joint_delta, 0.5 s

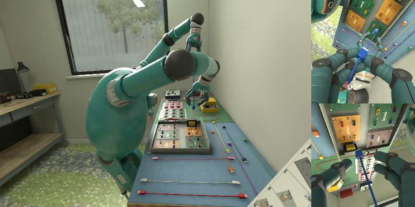R joints 121 65 -91 109 -42 62 56, 395 -33 226, -27 49 -83, -96 -9 26, 36, tips 0 -27 145, 12 26 147, -12 26 146. L joints 153 59 -97 88 -29 88 87, 390 35 440, -17 -34 -93, 87 40 -31, 0, tips 0 9 145, 12 -15 148, -12 -1 143. Torso joints 437. Base. Camera 305 -937 501, -13 95 -28, 99 11 -8

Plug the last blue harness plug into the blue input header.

R508488495493496506520499t500502500i500498500m500498500 Lt500490495i500515494m500502499 B500500500
